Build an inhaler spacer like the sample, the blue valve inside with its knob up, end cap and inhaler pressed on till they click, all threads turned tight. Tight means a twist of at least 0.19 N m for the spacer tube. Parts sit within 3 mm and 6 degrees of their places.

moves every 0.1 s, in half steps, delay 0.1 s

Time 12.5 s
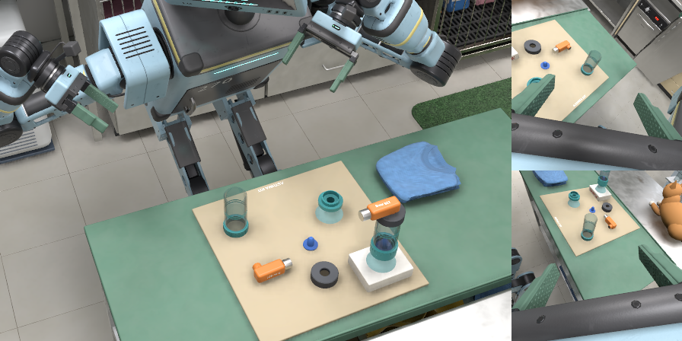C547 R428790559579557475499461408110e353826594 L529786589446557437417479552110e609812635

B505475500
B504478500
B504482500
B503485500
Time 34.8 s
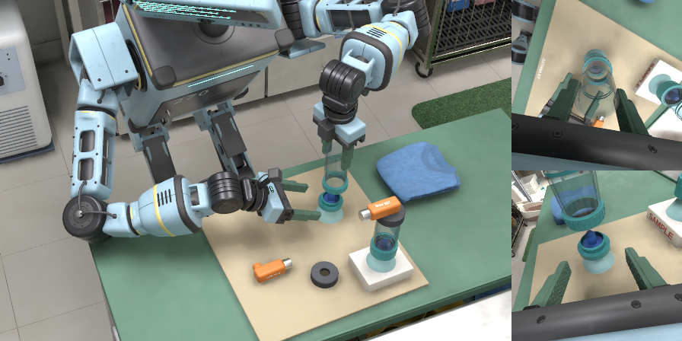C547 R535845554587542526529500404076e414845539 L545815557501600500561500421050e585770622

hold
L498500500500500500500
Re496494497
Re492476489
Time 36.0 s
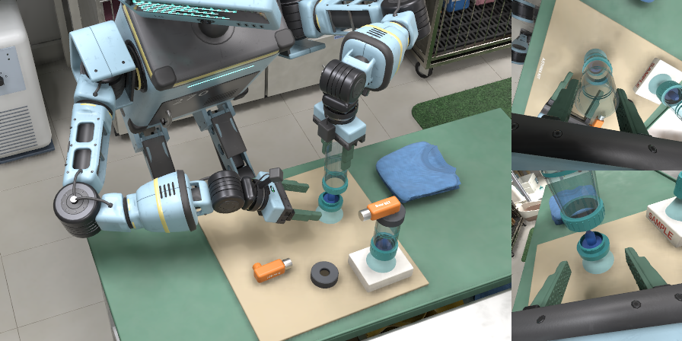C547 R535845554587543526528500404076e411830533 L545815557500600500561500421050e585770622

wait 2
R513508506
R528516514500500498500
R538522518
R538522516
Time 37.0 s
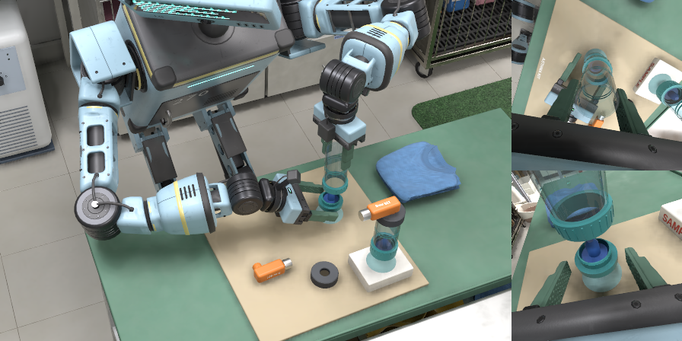C547 R546851558587542526528500404076e422835535 L545815557501600500561500421050e585770622

R512508502
R504502501
hold
R500500500500500500471
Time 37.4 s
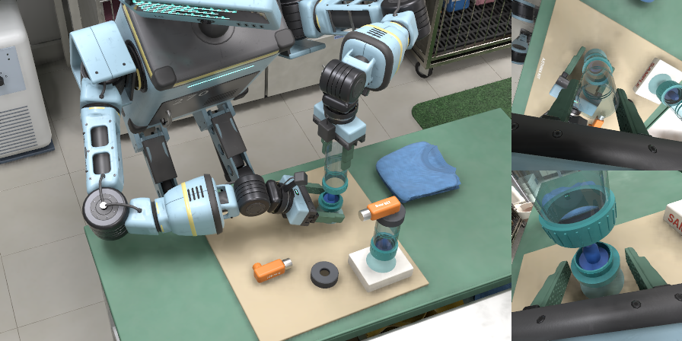C547 R549853559587542526528500404076e425836536 L545815557500600500561500421050e585770622

hold
hold
hold
hold
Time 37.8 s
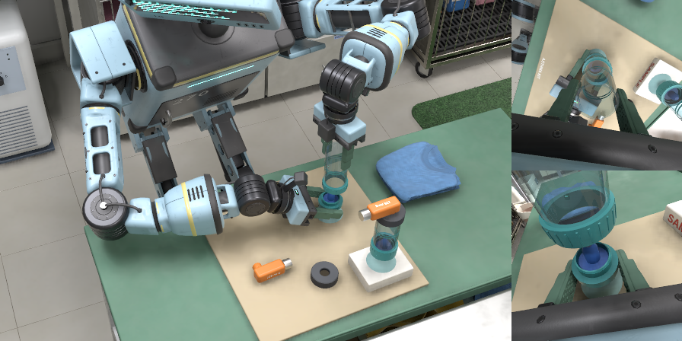C547 R549853559587542526528500404049e425836536 L545815557500600500561500421050e585770622

hold
L498518500
L494534497
L494538497
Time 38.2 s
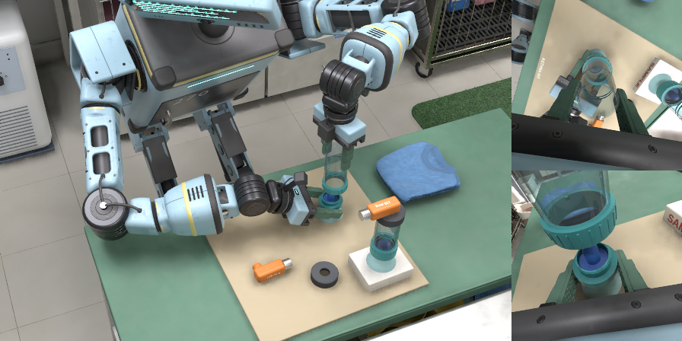C547 R549853559587542526528500404050e425836536 L545817557500600500561500421050e585771622

L494530499
L498524500
L500518500
L500514500
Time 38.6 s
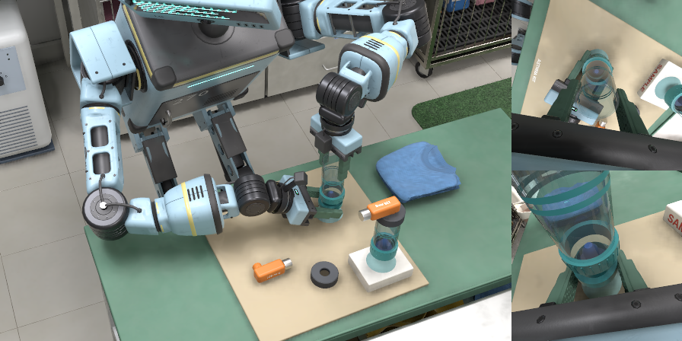C547 R549853559587542526528500404049e425836536 L544824557501600500561500421050e586774621

L500510500500506500500
L500506500500540500500
L500506502502580500500
L500506502502604500500
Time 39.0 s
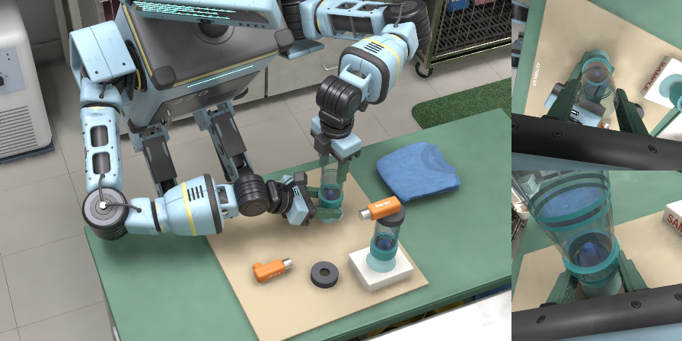C547 R549853559587542526528500404049e425836536 L544825557500600500544500410050e587777621

L502506502502612500500
L502506502502614500500e505516497
L502506502502616500500
L502506502502616498500
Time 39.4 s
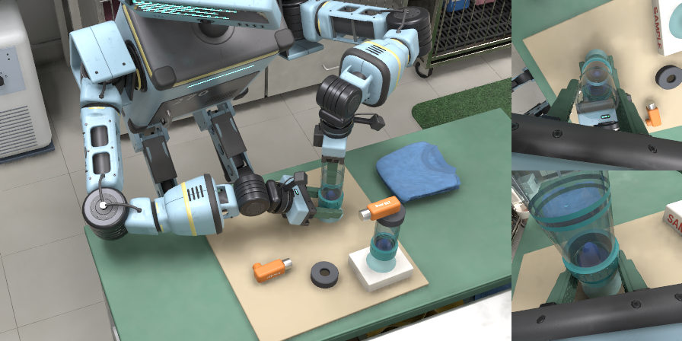C547 R549853559587542526528500404049e425836536 L544825557500600500474500403050e588779620

L504506503502616498500
L504506501502616500500
L504506501502616500500e503514496
L504506501502616498500
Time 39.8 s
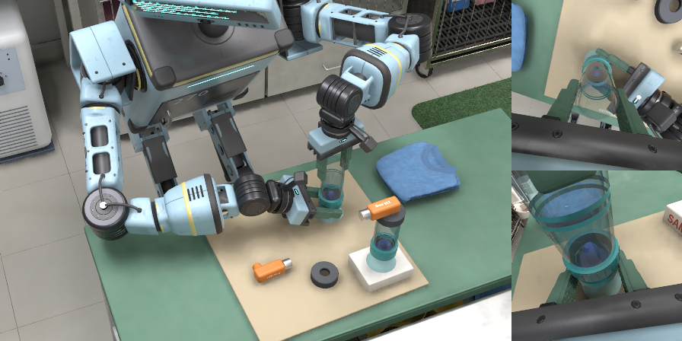C547 R549853559587542526528500404049e425836536 L545826557500600499410500456050e589784619

L504506501502616498500
L504506499502616498500
L504506499502616498500
L502506498502616498500e499508496
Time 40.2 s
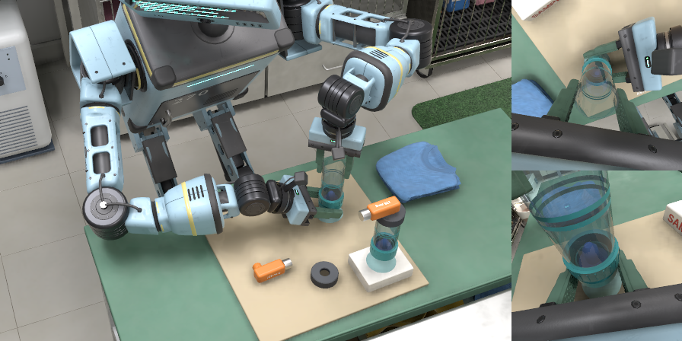C547 R549853559587542526528500404049e425836536 L545826557499600500408500539050e589787619

L503506496502616498500
L503506496502616498500
L503506496502616498500
L501506496502616500500
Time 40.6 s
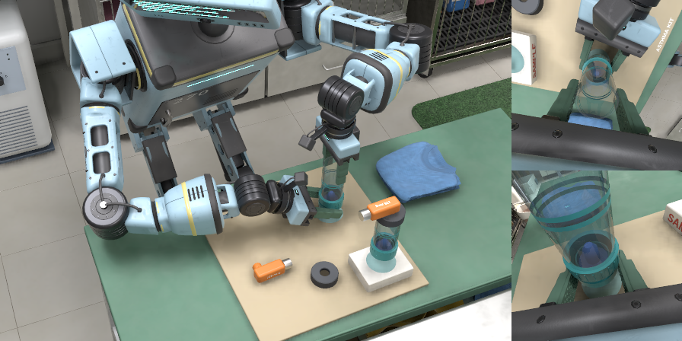C547 R549853559587542526528501404049e425836536 L545826557500600500480500598050e589789617

L501506496502616500500
L499506496502616500500
L499506496502616500500e499510496
Re501494496 L499506496502616500500
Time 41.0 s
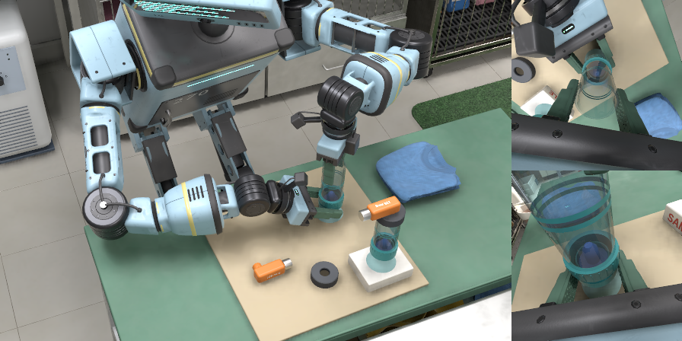C547 R549853559587542526528501404049e425836536 L545826557500600500552500585050e589792617

L498506498502616500500
L498508498502616500500
L498508498502614498500e498502498
L498508500502608498500e500482502
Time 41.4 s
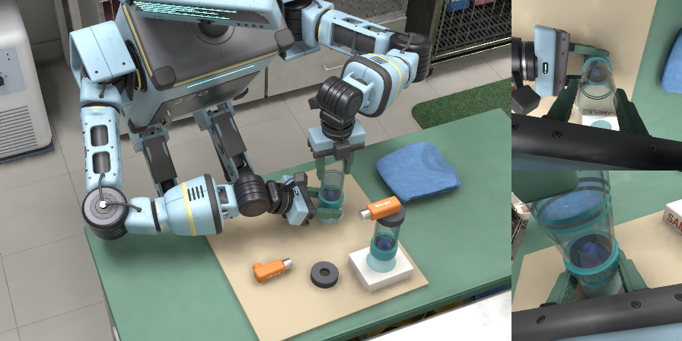C547 R549853559587542526528501404049e425835535 L545826556500600500599500516050e589793616

L498508500502596500510e499486504
L500508500502560500500
hold
L500502500500504498500
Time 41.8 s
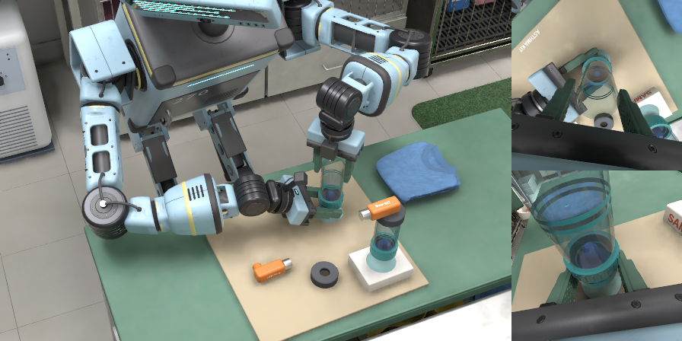C547 R549853559587542526528500404049e425835536 L544827556500600500588500453060e589791616

L500498500500494498500
L502498500498458500500
Re500500498 L504498503498420500500e502472512
L504500503498398500500
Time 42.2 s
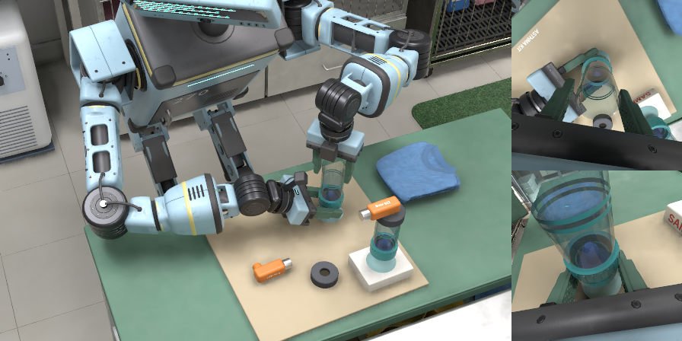C547 R549853559587542526529500404049e425835535 L545827556500600500596499471060e589789617

L502498500498390500500e501478508
L500500500498386500500
L500500500498386500500
L500502500498386500500e499484506
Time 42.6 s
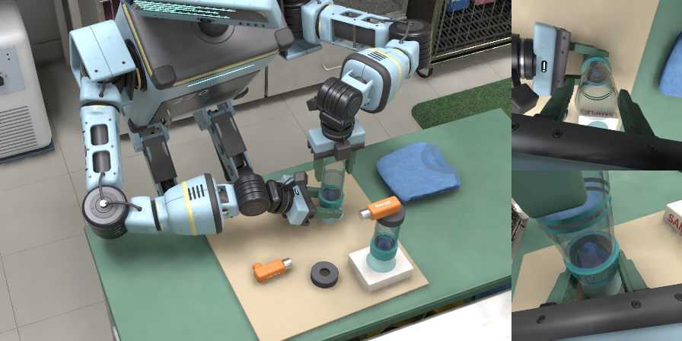C547 R549853559587542526528500404049e425834535 L545827557501600500591499541060e589786618

L500500500498386500500
L500498500498386500500
L500498500498386500500
L500500500498384500500e497480506
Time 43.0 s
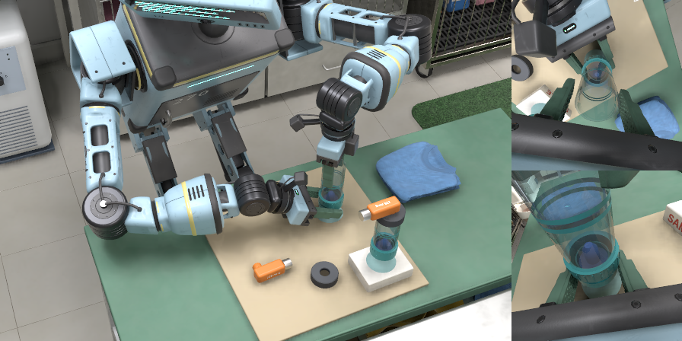C547 R549853559587542526528500404049e425835535 L545827557501600500529500596060e589783619

L500500500498386500500
L500500500498390500500
L500502500498394500500
L500500500498392500500
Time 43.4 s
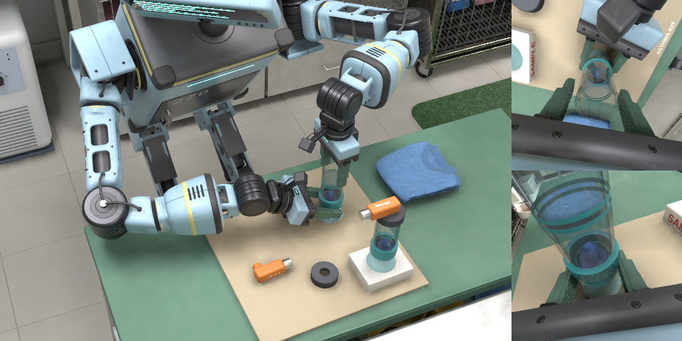C547 R549853559587542526528500404049e425835535 L545827557500600500447500585060e588780620

L500498500498388500500
L500500500498386500500
L500500500498386498500
L500500500498386498500
